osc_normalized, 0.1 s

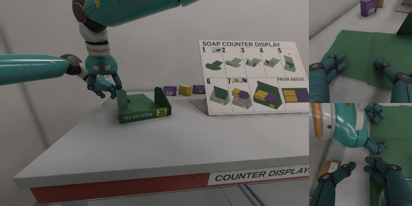R 553 234 65, 37 18 -91, 50 -87 3, 18, tips 0 -19 145, 12 18 147, -12 14 146. L 675 224 22, 53 -56 -63, -77 -62 -10, 66, tips 0 42 146, 12 -41 146, -12 -40 147. Base. Head 7 19. Camera 193 11 159, 94 11 -32, 12 -99 0

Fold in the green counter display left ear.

[0.002, -0.050, 0.000, -0.016, 0.026, -0.001, 0.68, 0.000, 0.000, 0.000, 0.000, 0.000, 0.000, 0.000, 0.006, 0.000, 0.000, 0.000, 0.000, 0.000, 0.000, 0.000, -0.07, 0.000, 0.000, 0.000, 0.000, 0.000, 0.000, 0.000, -0.007, 0.001, 0.000, 0.000, 0.000, 0.000, 0.000]
